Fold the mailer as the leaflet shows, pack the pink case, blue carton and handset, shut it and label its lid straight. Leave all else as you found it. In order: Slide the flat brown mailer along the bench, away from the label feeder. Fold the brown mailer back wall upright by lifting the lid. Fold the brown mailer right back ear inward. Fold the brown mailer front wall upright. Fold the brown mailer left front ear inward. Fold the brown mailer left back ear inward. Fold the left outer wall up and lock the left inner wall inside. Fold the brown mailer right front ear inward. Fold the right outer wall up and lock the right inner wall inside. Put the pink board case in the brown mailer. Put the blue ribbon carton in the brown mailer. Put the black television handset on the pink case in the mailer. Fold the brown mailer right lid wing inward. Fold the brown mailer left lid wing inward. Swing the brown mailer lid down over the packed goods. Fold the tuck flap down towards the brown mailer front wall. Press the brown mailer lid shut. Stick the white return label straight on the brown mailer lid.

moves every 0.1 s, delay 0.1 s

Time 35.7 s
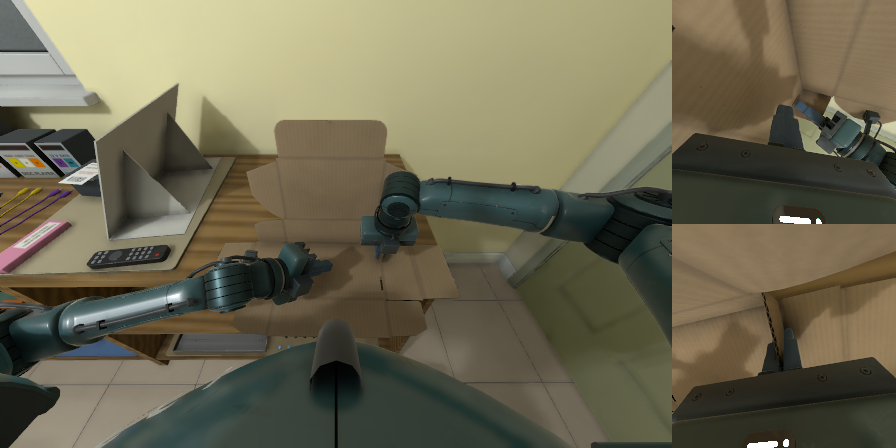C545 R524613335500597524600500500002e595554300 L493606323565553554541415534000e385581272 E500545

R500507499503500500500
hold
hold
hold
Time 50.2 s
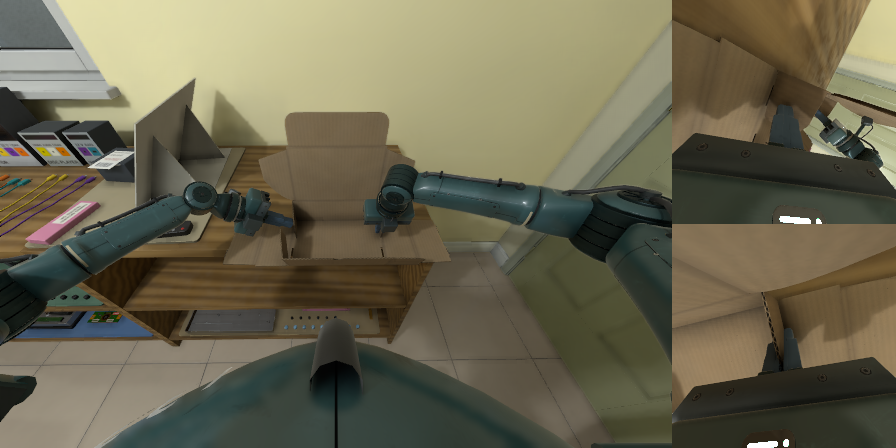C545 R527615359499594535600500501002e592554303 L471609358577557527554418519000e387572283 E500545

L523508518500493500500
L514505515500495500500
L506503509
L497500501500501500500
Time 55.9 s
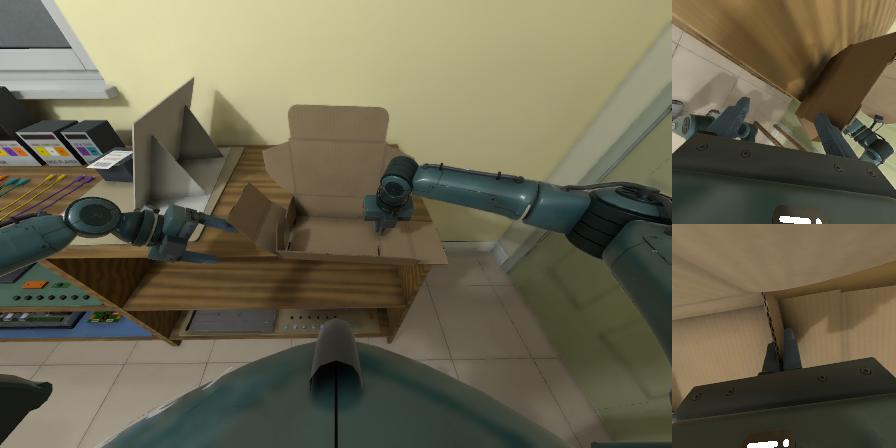C545 R527614358498596529600501501002e591554303 L433601335563570534561428533096e365551251 E500545

R502506499 L530485495498482502500
R501507499499500499500 L530489493498479502511
R502509499500500498500 L531493492497476503500
R502512499501500498500 L533494492496474503500e518528535
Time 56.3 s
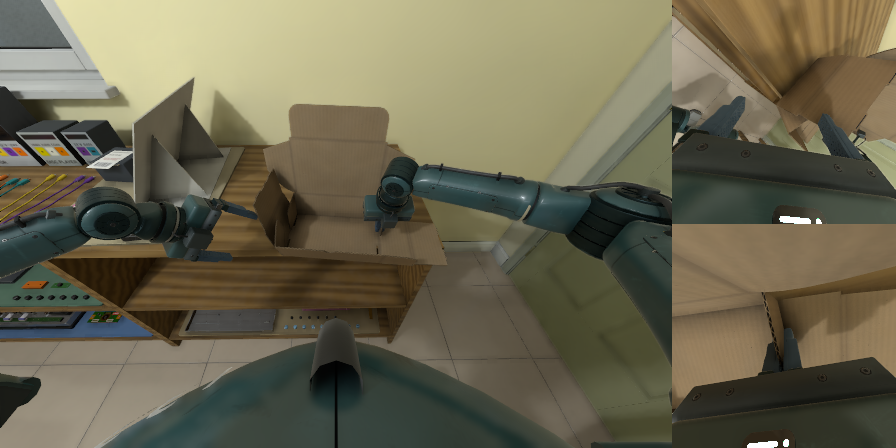C545 R527614359498595530600501501002e591554303 L448594333547574548552432552110e367554258 E500545

R502514499501500499500 L534495493495472503500e531535550
R502515499500500499500 L534498494493470503481e544534560
R502515499499500499500 L531499498495474502500
L527502500498481501467
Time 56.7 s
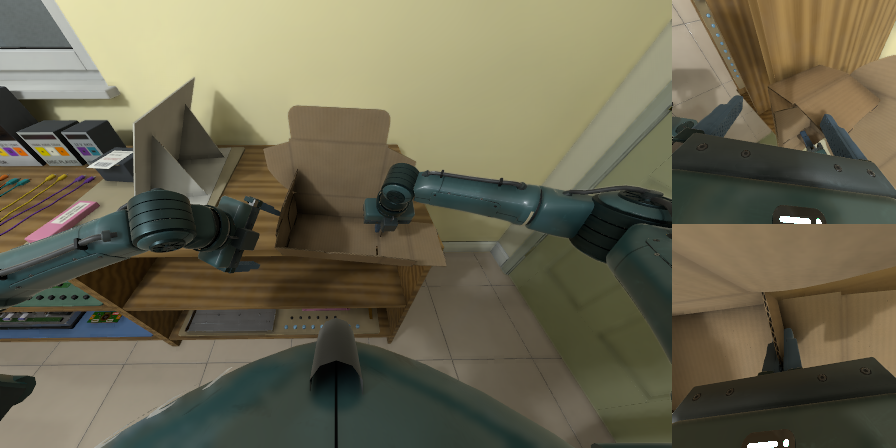C545 R527615359499594535600501501002e592555302 L463591330522579557527439575100e384568281 E500545

L521504503501488500500
R501515499 L516505506504494500500
L513506508505498500500
L510507508505500499500
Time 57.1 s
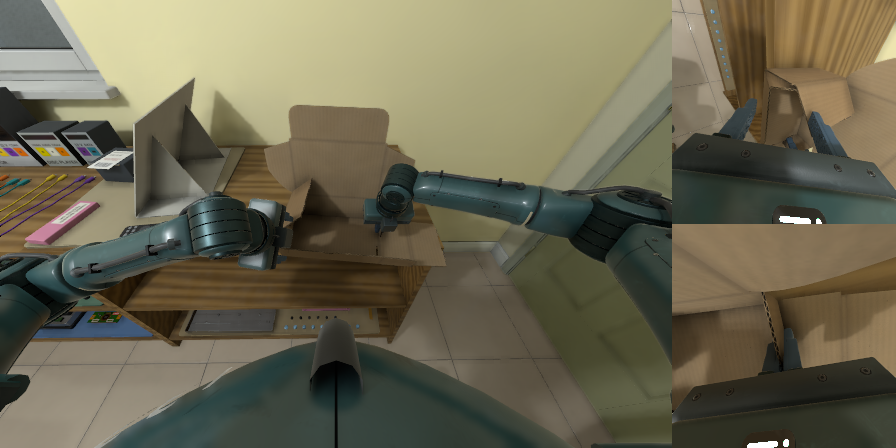C545 R527614359499594535600501501002e592555302 L471592331512576563514435575071e394573289 E500545

L508507508504501499500
L508508507504501500486
R501515499499500500500 L508508506500501501500
L508510504492503502500
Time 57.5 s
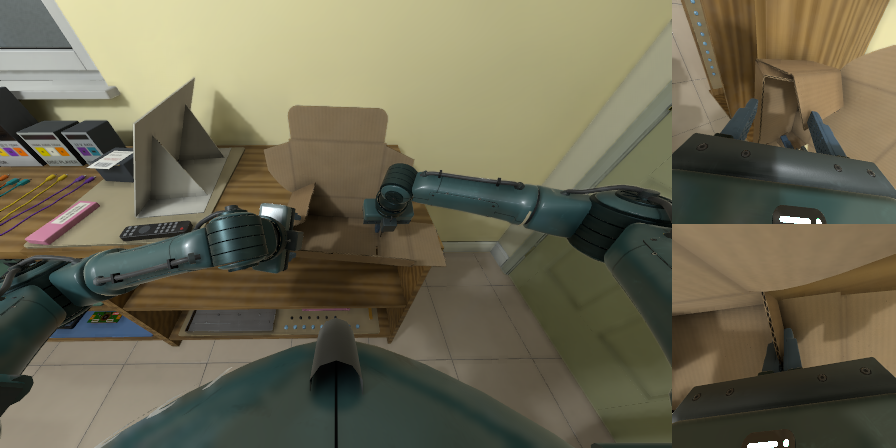C545 R527614359499594535600500501002e591554303 L475593333513571569513429570062e397576289 E500545

L506509503489503502500e506495508
L506509503489503502500
L506510502491503502500
hold
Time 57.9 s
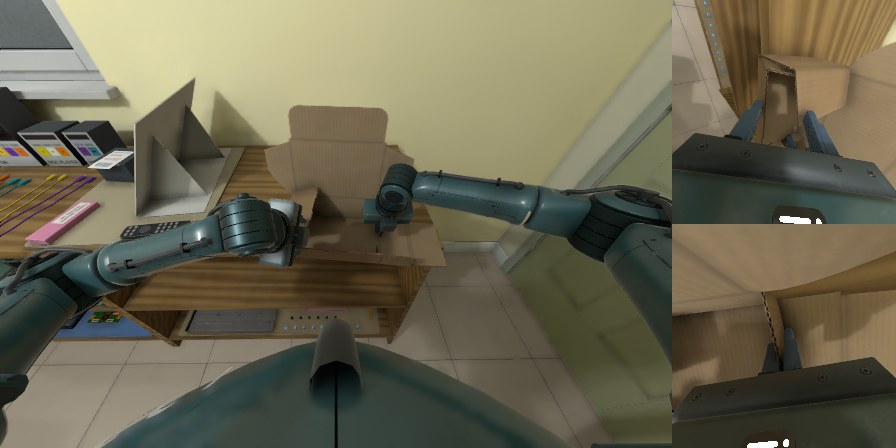C545 R527615359500594535600500501002e592555303 L476594334513579560516438577059e399574293 E500545

hold
L499507500497503501535
L493505499497505501500
L485502497498506501500
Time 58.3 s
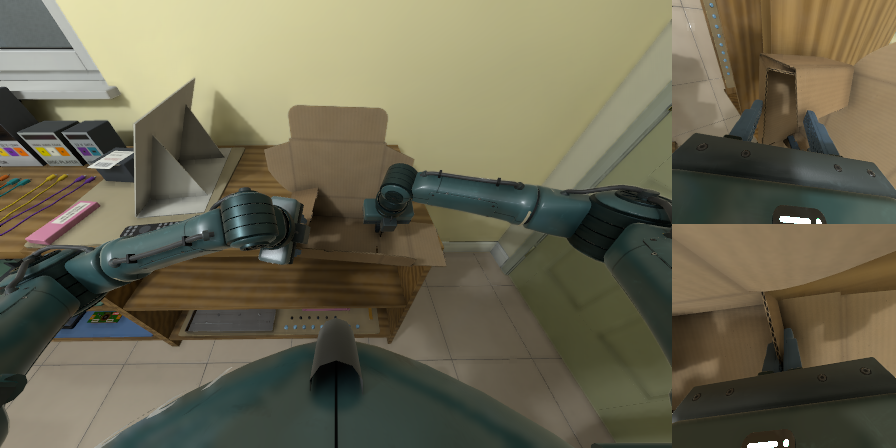C545 R527614359500594535600500501002e591555303 L476594334514579559517439577060e398573292 E500545

L480498497499506501537
L480496498499505500500
L483496500499504500500
L488498504
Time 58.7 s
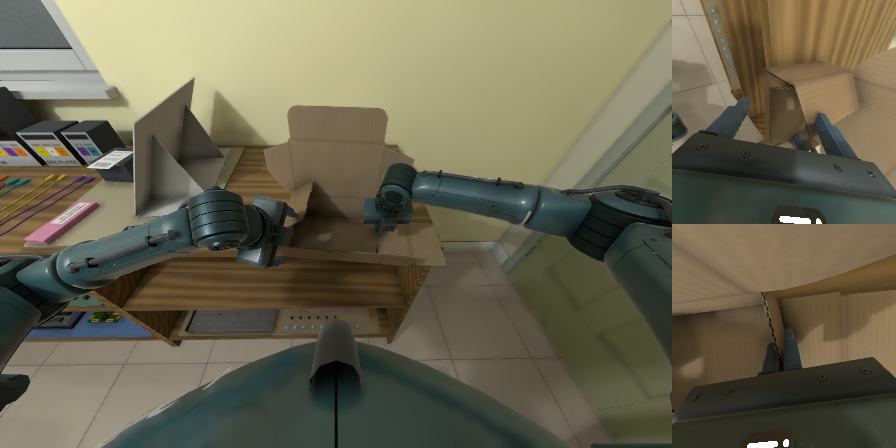C545 R527614359499594535600500501002e591554303 L468593332518580557524440576101e387570284 E500545

L493499508499501500500
L495501510
L496501510499500500477
L501500509501499500500e502499503
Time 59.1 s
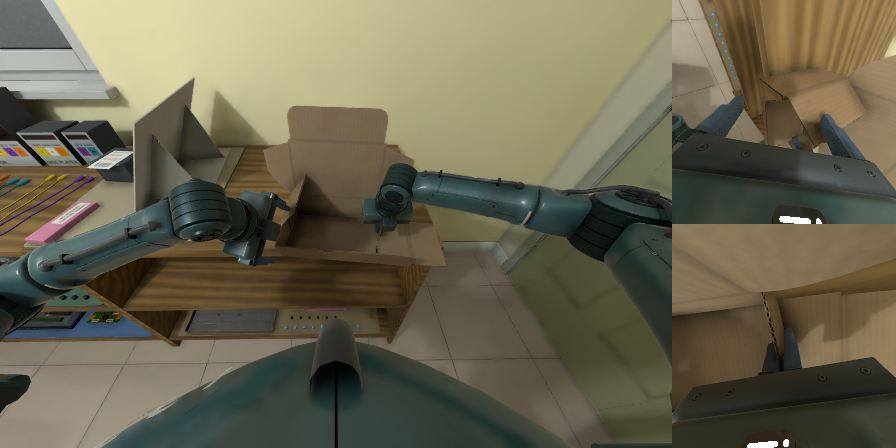C545 R527614359499594535600500501002e591554303 L465592334519580556526440576107e385569283 E500545

L507500509504498499470e505501505
L510502508505498499500
L510503507505498499500
L509504505505499498500
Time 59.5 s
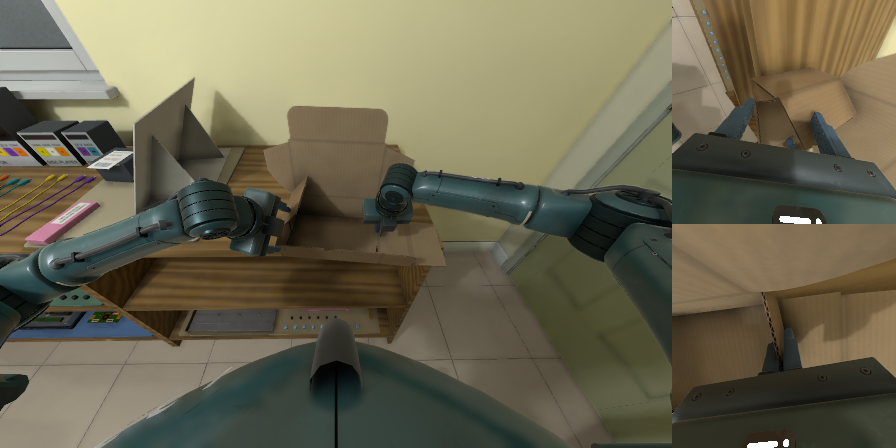C545 R527614359499594535600500501002e591555303 L467592338519577561523436573072e388570285 E500545

L509505504505500498487
L508506504
L508506504
L507507503496501501500
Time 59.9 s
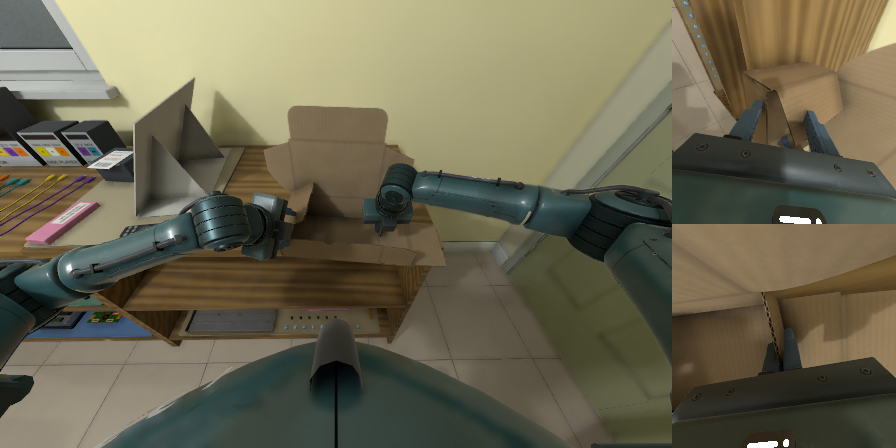C545 R527614359500594535600500501002e591554303 L470593339520573566521431569059e390572285 E500545

L508507502492503503500
L507506502491503503500
L506506502492502502500
hold
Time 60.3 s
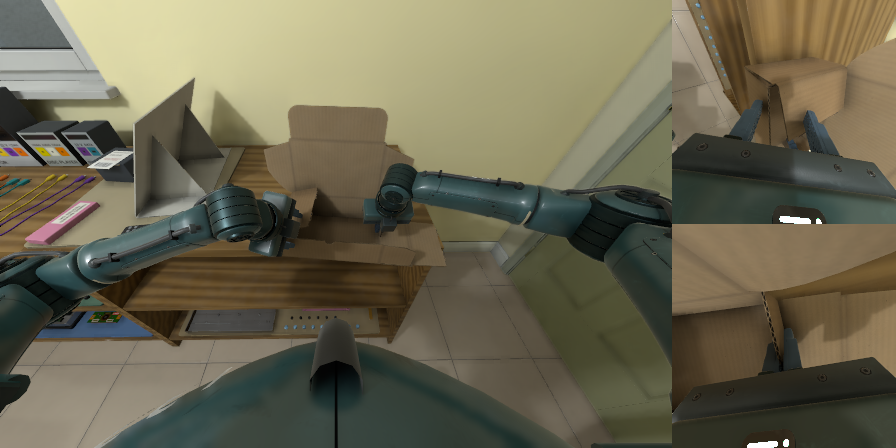C545 R527614359500594535600500501002e591554303 L473595340519579558525439575059e394572289 E500545

hold
hold
L501503502495501502490
L502505502491501504500
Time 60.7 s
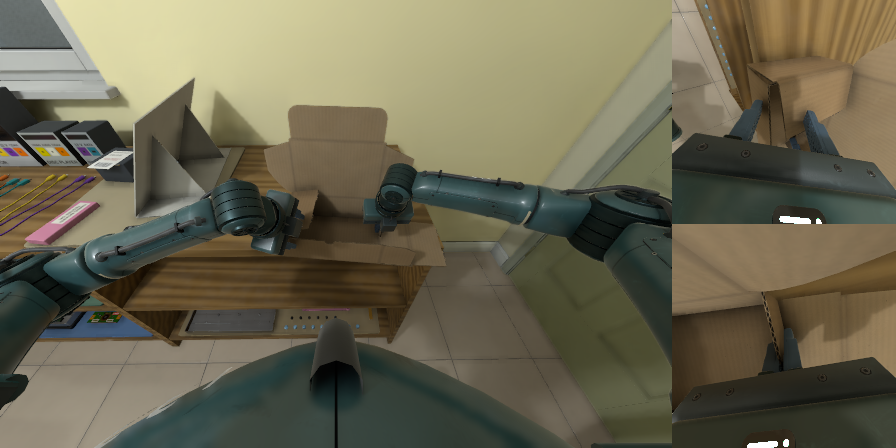C545 R527614359500594535600500501002e591554303 L474596340519580556525441576059e394572289 E500545

L502506501487501505500e511492513
L502507501484501505492
L502507501484501505500
L502507500484501506500
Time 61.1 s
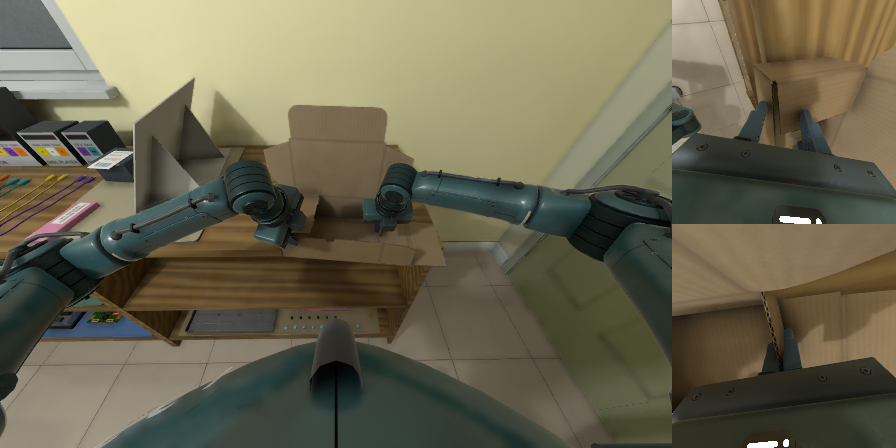C545 R527614359500594534600500501002e591554303 L474597340514590541529456585042e399569295 E500545

L502508501485499505500
L501508502486498504500
L500508502486498504500
L499508502487497504500
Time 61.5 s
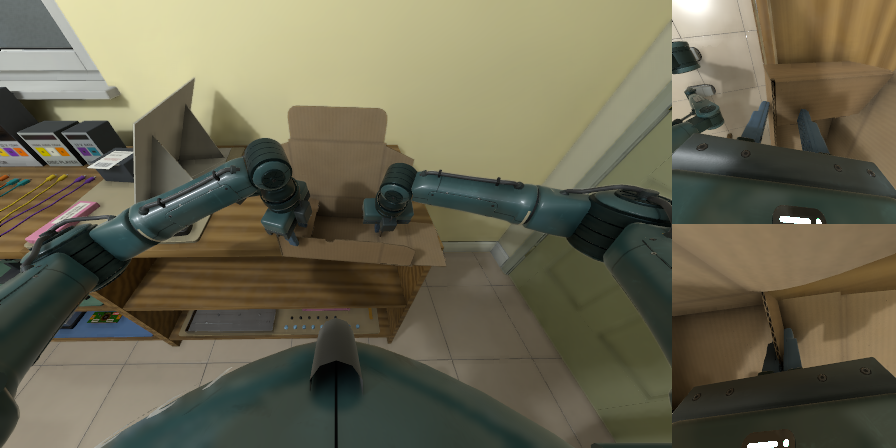C545 R527614359500594534600500501002e591554303 L475599340507597521531478592041e406568300 E500545

L499507502491498504500e509494507
L499505502494500502521e503491505
L496505501496508501500
L492506499497516501531
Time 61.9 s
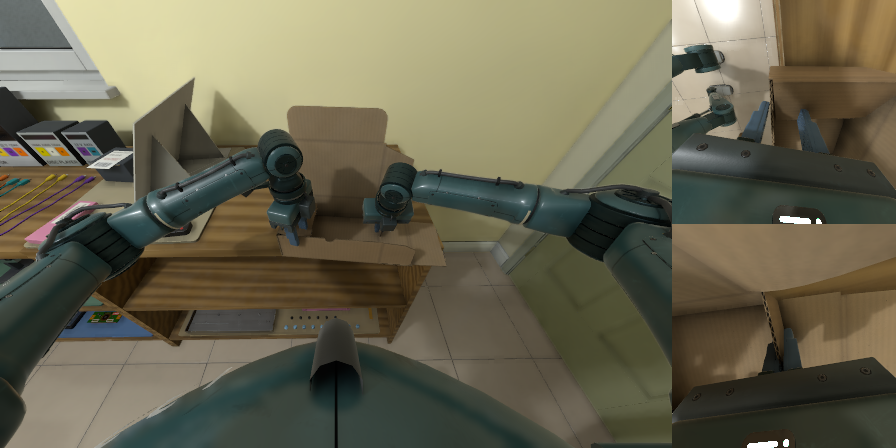C545 R527614359500594534600500501002e591554303 L475600340502600508530492595041e410565303 E500545

L490506499497520502500
L490506501498522502500
L490505506498525501500
L490505510498528501500
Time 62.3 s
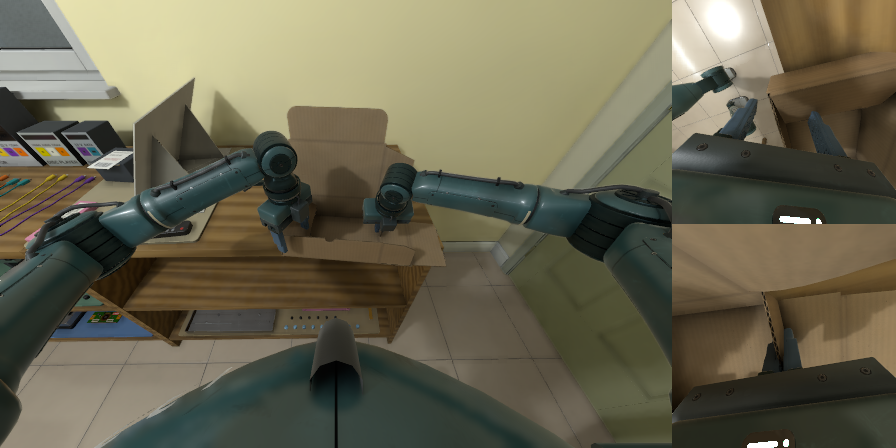C545 R527614359500594534600500501002e591554303 L472602339502600504555496583072e407564302 E500545

L489504512499529501500
L490503513499529501485
L492503515499529501500
L495503516500529501500
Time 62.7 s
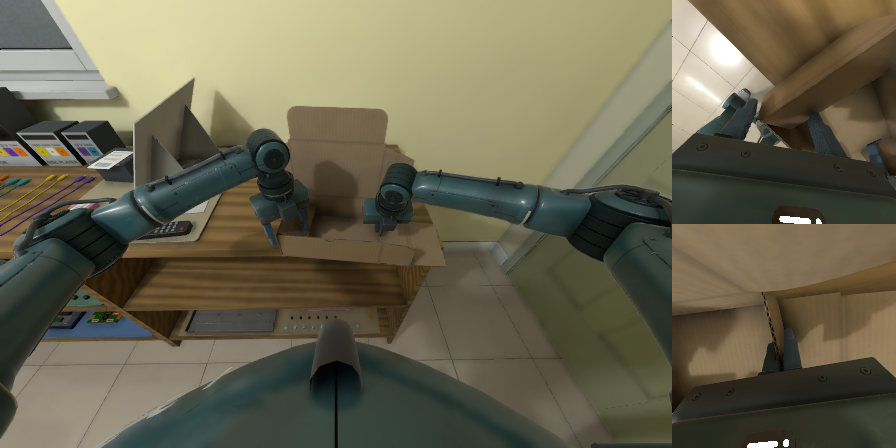C545 R527614359500594534600500501002e591554303 L468602343503600501586497552068e406562302 E500545

L497503517500529500500
L500503518500529500500
L500503516500524500500
L500503512500518500500e505494504
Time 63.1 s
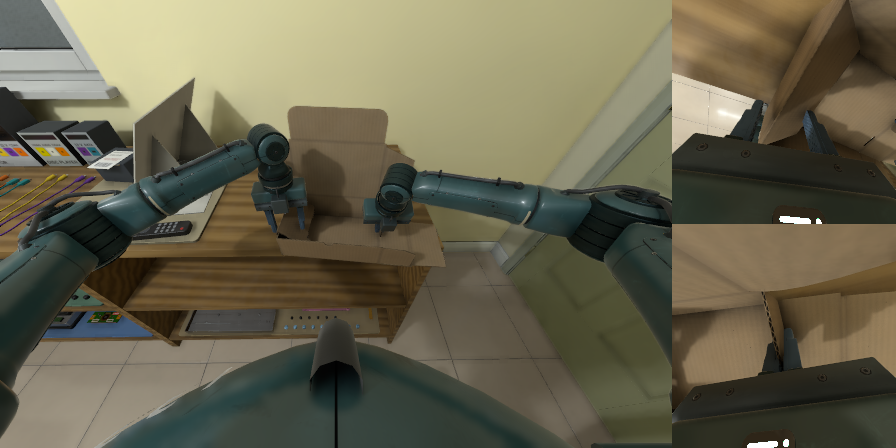C545 R527614359500594535600500501002e591554303 L467603350503600500600497509057e408560304 E500545

R501516498 L500503507500510500500
hold
L500502502
hold
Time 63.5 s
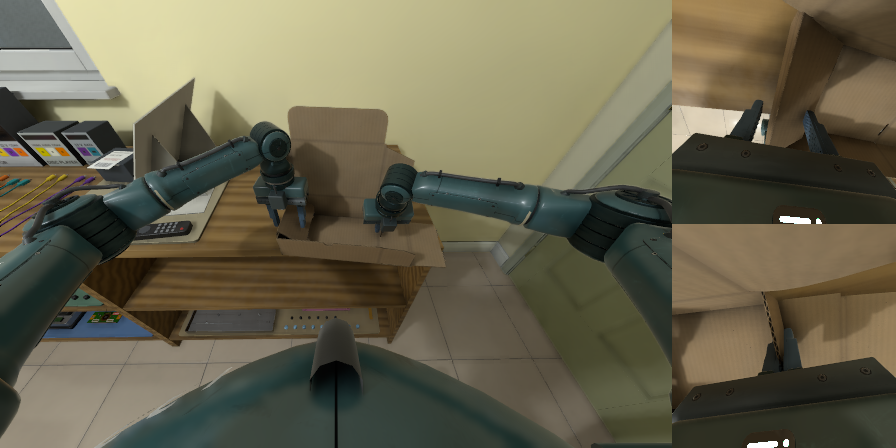C545 R527614359500594535600500501002e591554303 L467603353504600500600496492058e409559305 E500545

L500502502501500500497
L501503506505500500500
L502504511510500501500
L503506516516500501500
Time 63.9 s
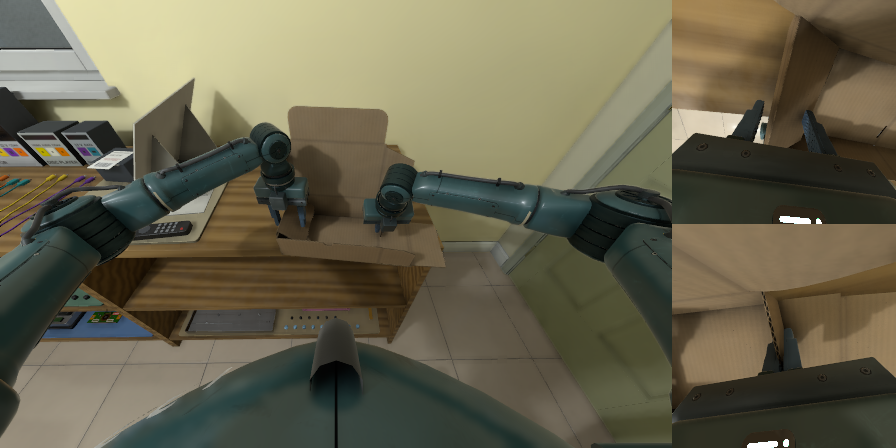C545 R527614359500594535600500501002e591555303 L468603354504600505600497491055e409559304 E500545

L504508519519500500483
L503509519519500500500
L499511518517499501500
L500514517515500500500
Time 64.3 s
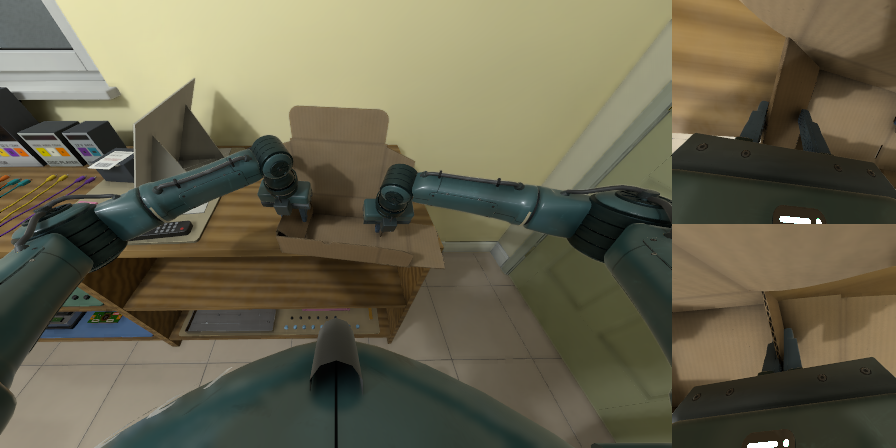C545 R527615359500594535600500500002e592555303 L469604362505594534600499490043e405561302 E500545

L499517517513500500500
L498519516510499501500
L497520514508498502500
hold
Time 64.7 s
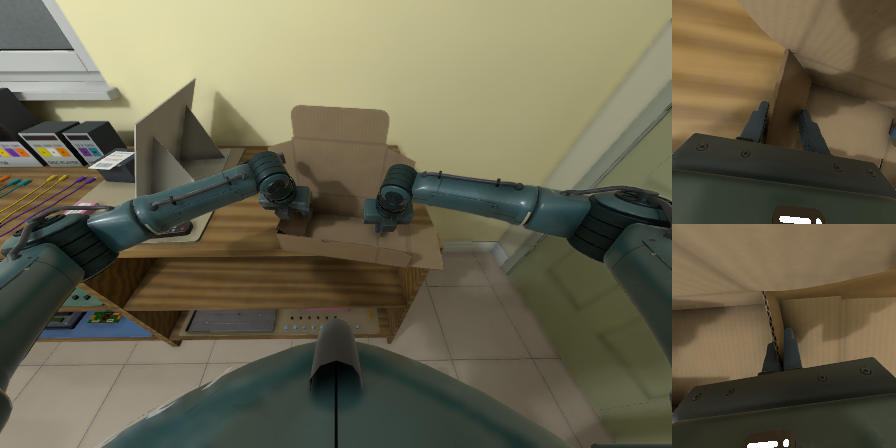C545 R527615360500594535600500499002e591555303 L470606366508588548599497489043e403563301 E500545

L496517507
hold
hold
hold
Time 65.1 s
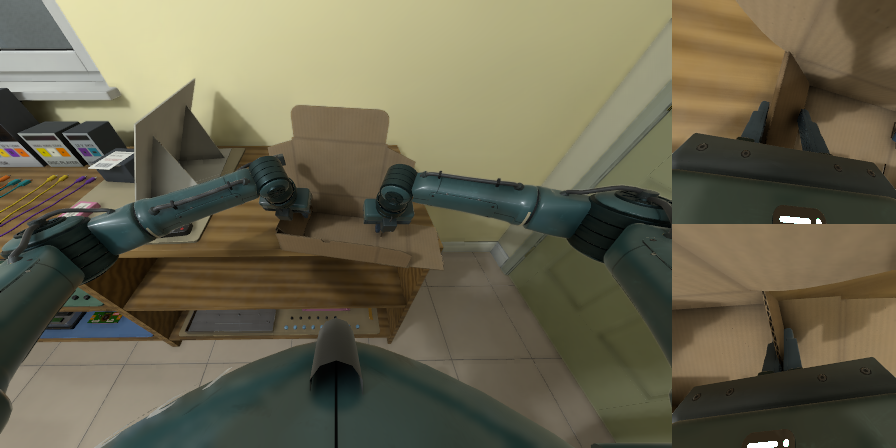C545 R527615360500594535600500500002e591555303 L470606367507586550599498489041e403564300 E500545

L497515506500498502500
hold
hold
hold
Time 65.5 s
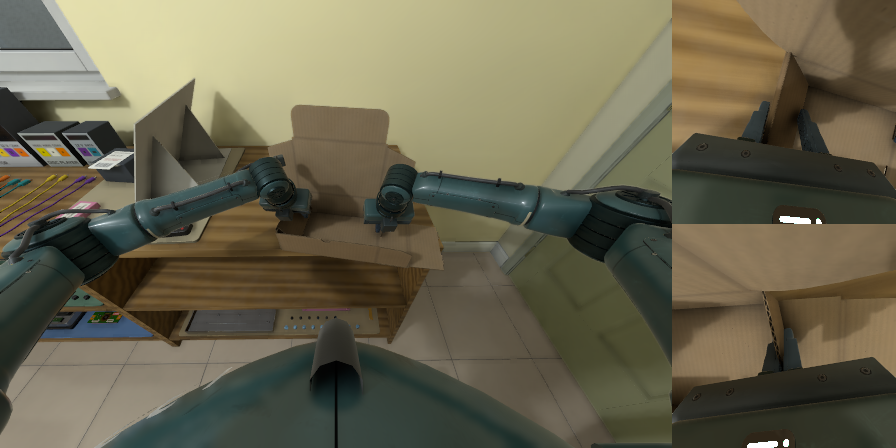C545 R527614359500594535600500500002e591555303 L469607367507586550599498489041e403564300 E500545

hold
hold
hold
hold
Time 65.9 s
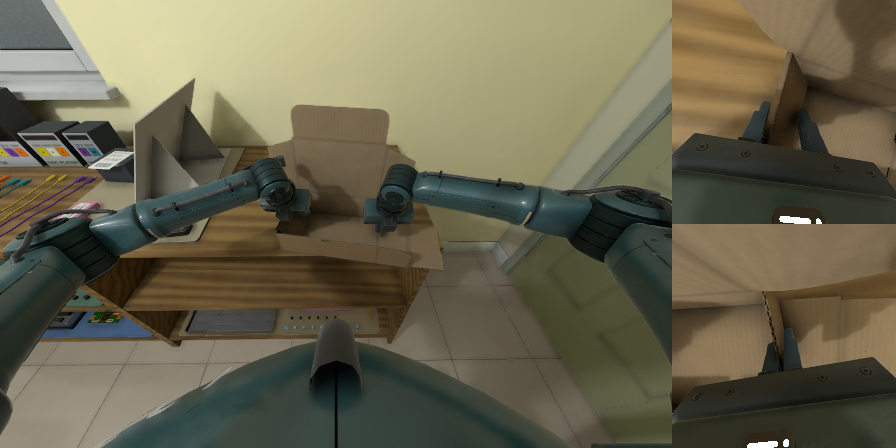C545 R527614359500594535600500500002e591555303 L469607367507586550599498489040e403564300 E500545

hold
hold
hold
hold
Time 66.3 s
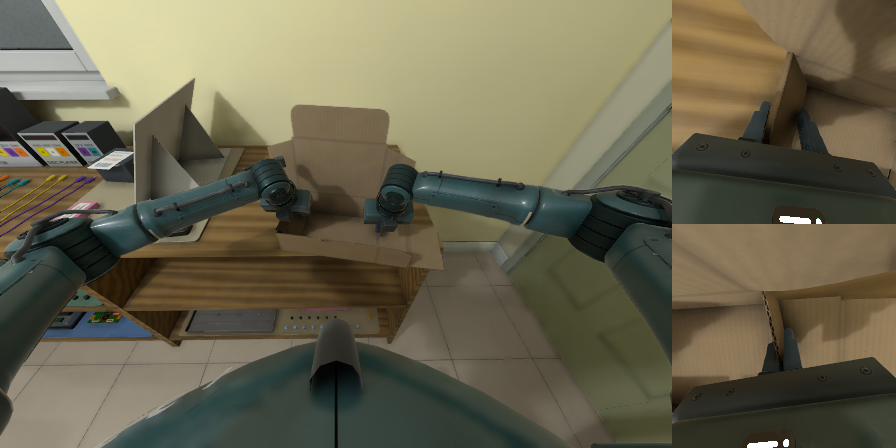C545 R527614359500594535600500500002e591555303 L469608367506586550599499490039e403565300 E500545

hold
hold
hold
hold
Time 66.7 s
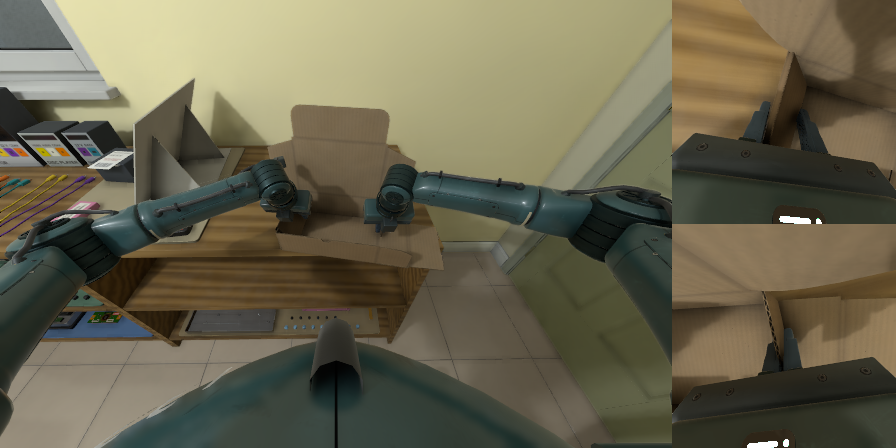C545 R527614359500594535600500500002e592555303 L469608367506586550599499490039e403565300 E500545

L500504501500500501516
L501502500501501501500
L502498500502502501500
L503494499502503500500
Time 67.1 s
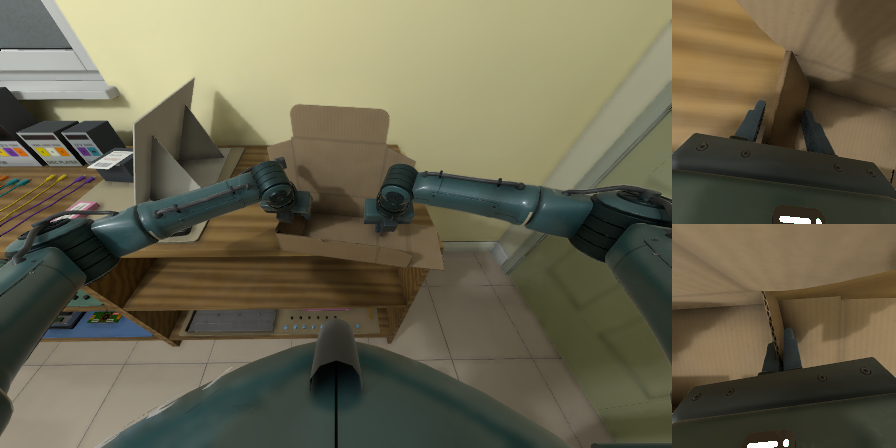C545 R527614359500594535600500500002e592554303 L469608367506586551599500489055e403565299 E500545

L503493499503503500500
L503494500504503500500e495495499
L503497501506502499500
L502500502509500498500
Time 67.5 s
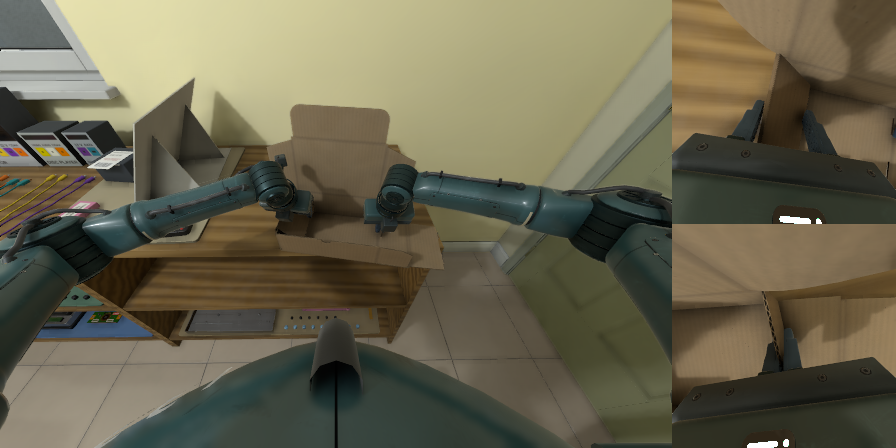C545 R527614359500594535600500500002e592554302 L471605366509582556599500484055e401563299 E500545

L500502502511500498500
L500502503511500498500
L500504503509500499500
L500506502506500499500
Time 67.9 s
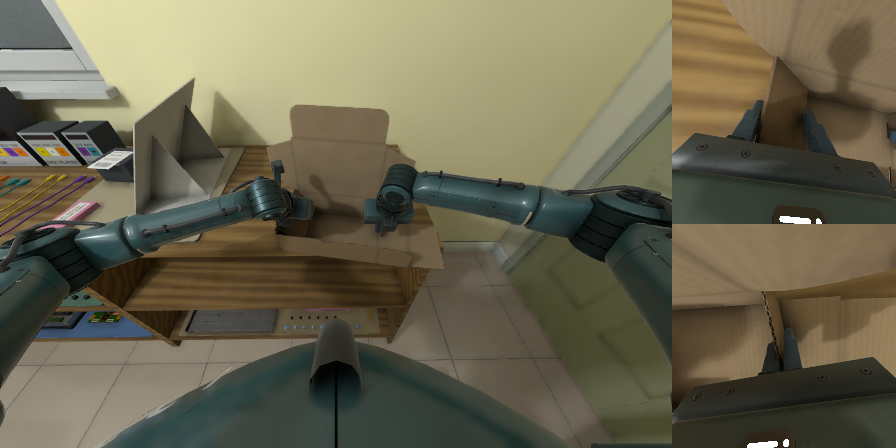C545 R527614359500594535600500500002e592554303 L471605366511572568599500484055e399566296 E500545

L500509502
L499510501
L499513501
L499516501
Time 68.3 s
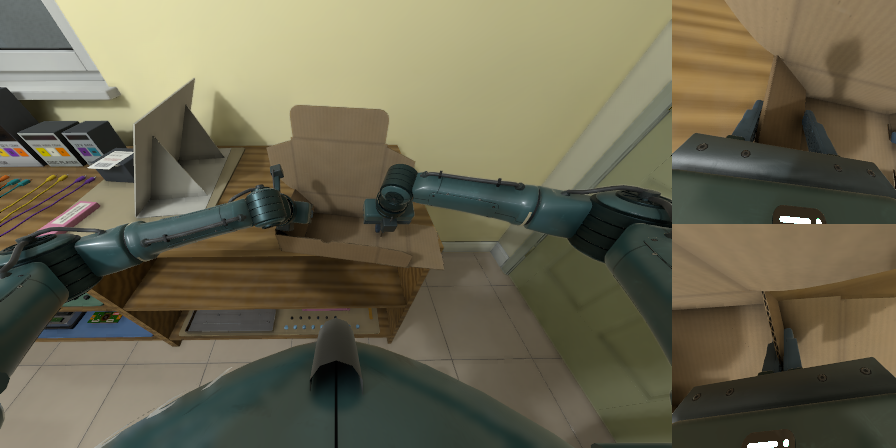C545 R527615359500594535600500500002e591555303 L471606367512569571599500484055e398568295 E500545

hold
hold
hold
L499514502
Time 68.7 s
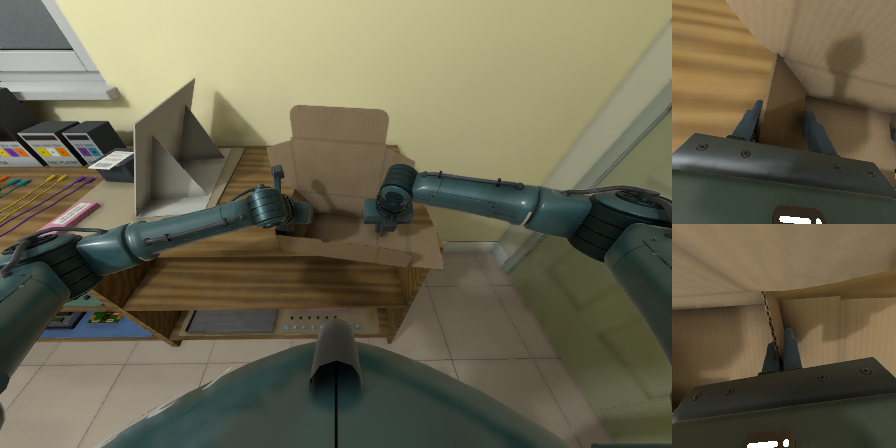C545 R527614359500594535600500500002e591555303 L471606367511570570599500484055e398568295 E500545

hold
hold
L499510501499500499497
L499507501497500500497
L499501501496499500500
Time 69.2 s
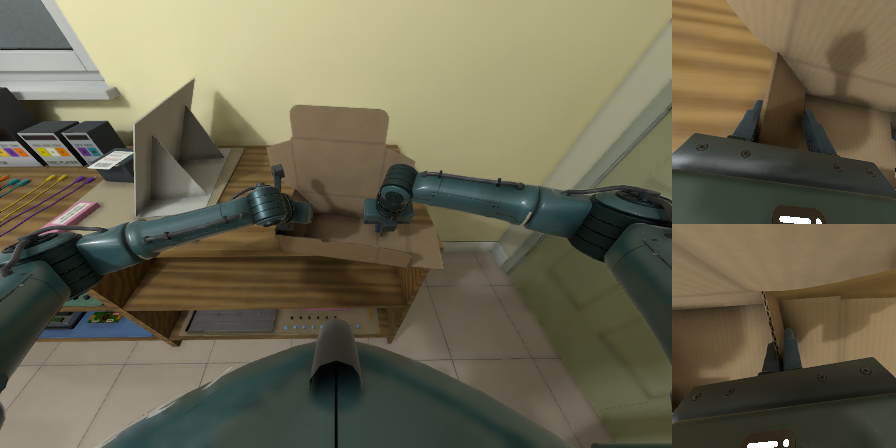C545 R527614359500594535600500500002e591555303 L471606366510572568599501484053e398567296 E500545

L499495500495500500500
L499492497490500501497
L498495493484500503500
L498498491482500503500e509485511
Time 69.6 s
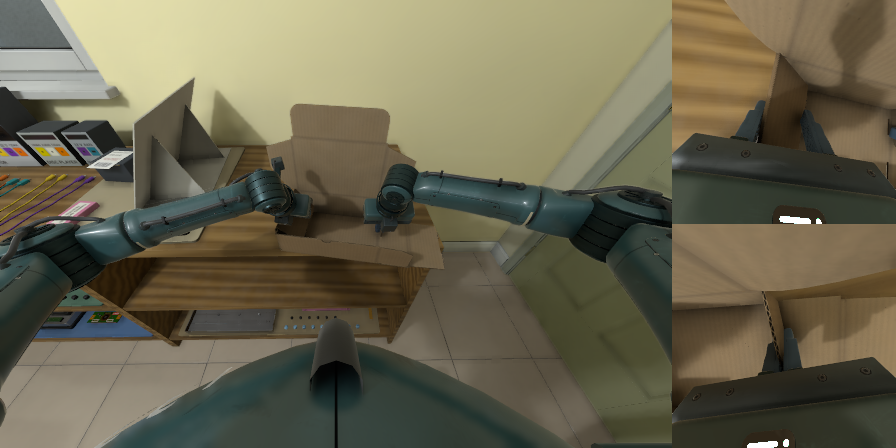C545 R527614359499594535600501501002e592555302 L471604365509580559599500485050e399565297 E500545

L499500494488500502500
hold
hold
R500501501500500500500
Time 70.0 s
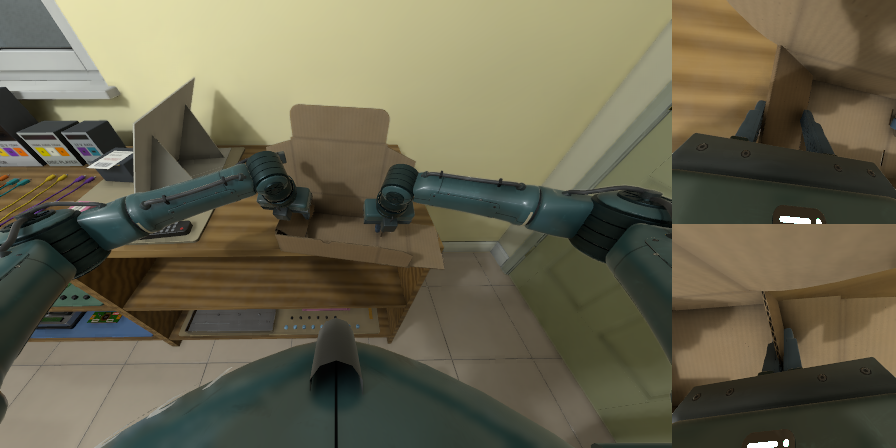C545 R527614359499594535600500501002e592555302 L470604362507588547599500485050e401561300 E500545

hold
hold
hold
hold
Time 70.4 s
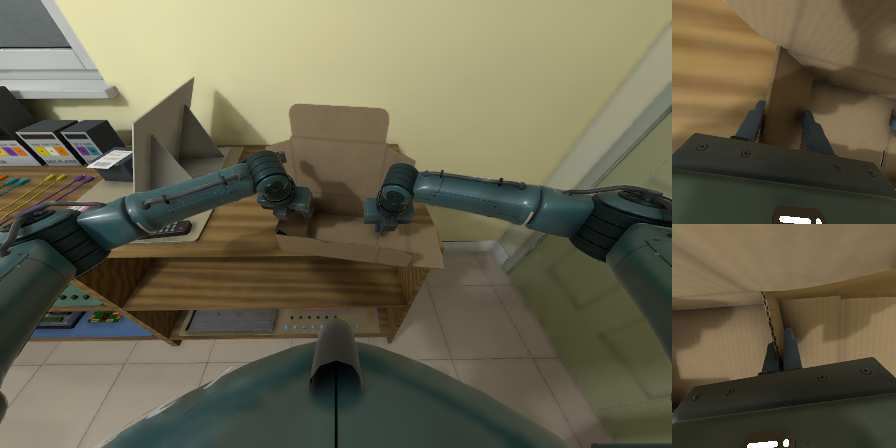C545 R527614359500594535600500501002e592554302 L470604362507588547599500485050e401561299 E500545

R500505500 L500501498497500501500
R500509499499500500500 L499501495494500501500
R501513498 L500501495493500501500
R501516498 L499501495492500502500
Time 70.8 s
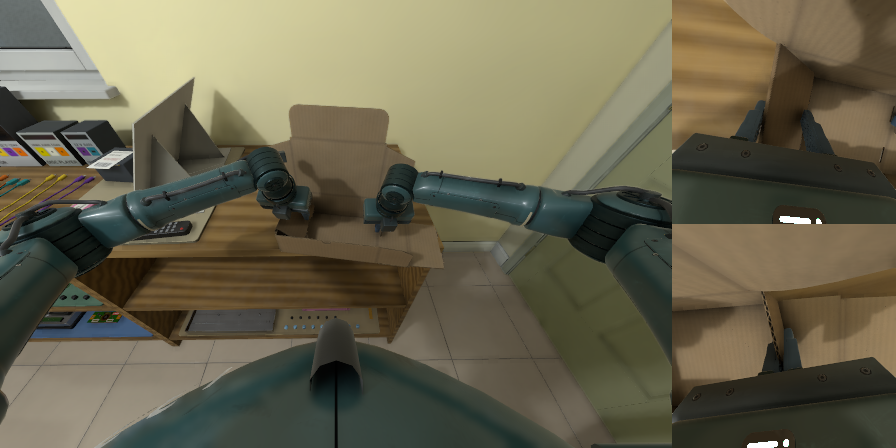C545 R527614359499594535600500501002e592555302 L470604361507590542599500485050e402561300 E500545

R501517498498500499500 L498502492485500503500
L497503487478500504524
L497503486475500504500
L498501486476497503500
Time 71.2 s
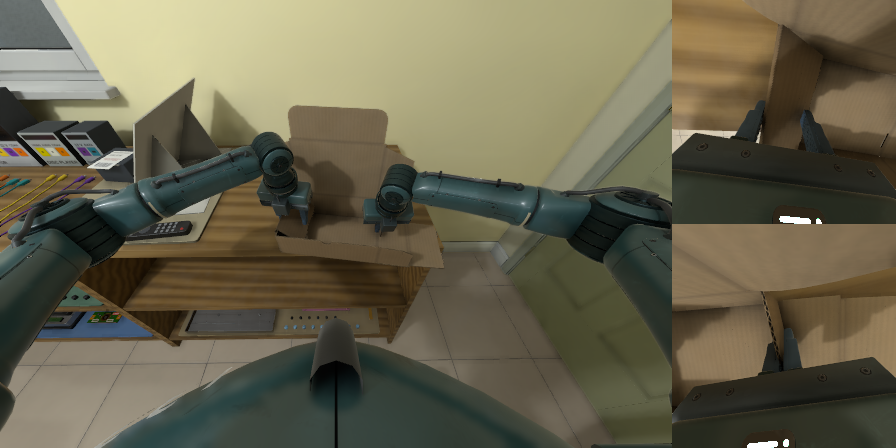C545 R527614359500594535600500501002e591555303 L469604356502598518599500485050e406559303 E500545

L498500488485486501500
L498501491495475501500
L498502493500470501500e496502498
L499501494500470500540e494501497
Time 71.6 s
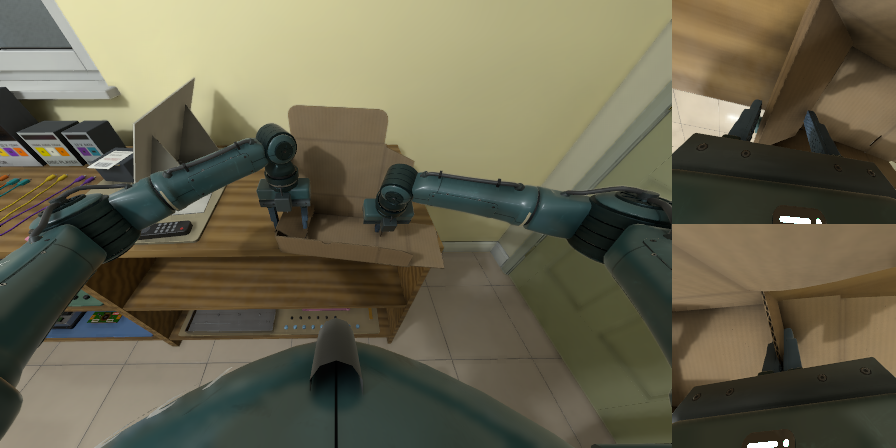C545 R527614359500594535600500501002e592555303 L468604351500600500599500511065e411559305 E500545

L499501494500473500500
L499502493500477500500
L499501493500481500500
L499501494500483500500
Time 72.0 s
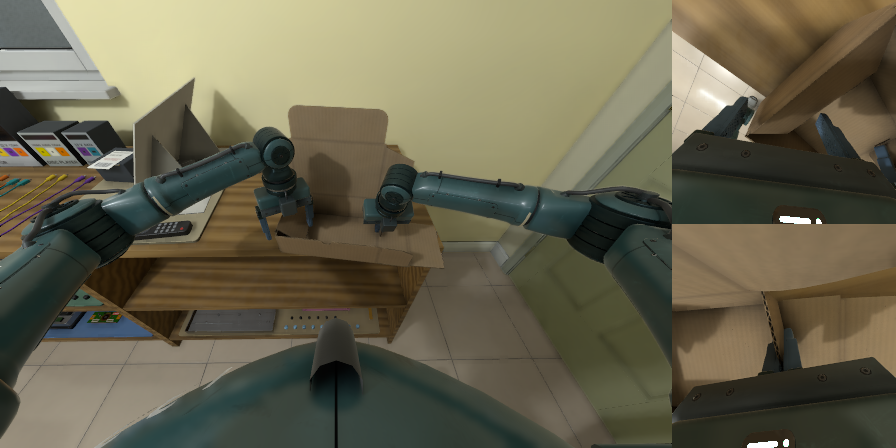C545 R527614359499594535600500501002e592555303 L467604347500600500586500551100e408560304 E500545

L501501495500484500495
L501501496500485500500
L503502497500486500500
L505502499499488500480
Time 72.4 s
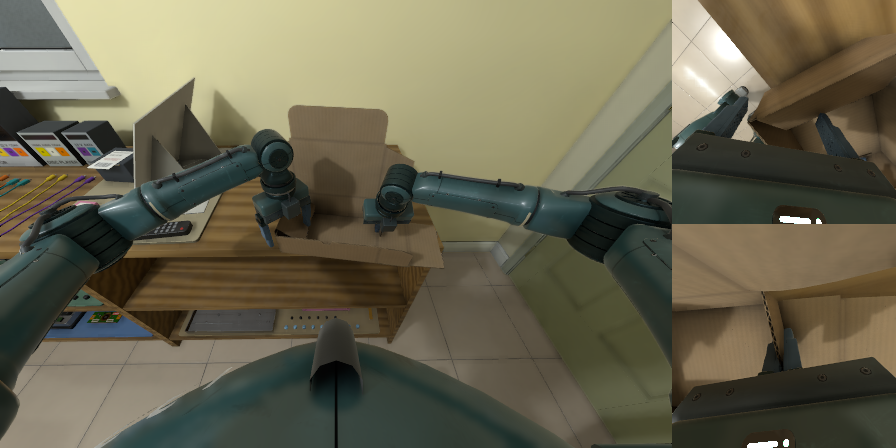C545 R527614359500594535600500501002e591555303 L468604345500600501574499567096e407561303 E500545

L504502502499495500500
L502502505499503501500
L501502506500507501500
L501502506500509500500
